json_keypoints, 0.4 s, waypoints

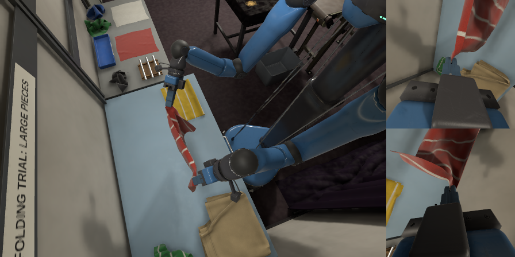R 604 -163 1143, 48 54 -70, 44 54 72, 3. L 604 187 1144, 60 -11 -79, -80 -7 -60, 3. Base. Camera 626 282 1826, -11 -39 -91, -94 34 -4
{"right": {"points": [546.8, -227.3, 1226.2, 599.3, -169.1, 1134.7, 609.2, -156.9, 1150.9]}, "left": {"points": [532.0, 199.7, 1239.1, 595.4, 186.1, 1137.5, 613.3, 187.6, 1151.0]}, "base": [0.0, 0.0, 0.000]}

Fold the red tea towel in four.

{"right": {"points": [546.7, -227.3, 1226.3, 599.4, -169.1, 1134.9, 609.2, -157.0, 1151.1]}, "left": {"points": [530.8, 199.9, 1238.7, 595.2, 186.2, 1137.9, 611.2, 187.6, 1149.9]}, "base": [-0.3, -0.4, -0.001]}
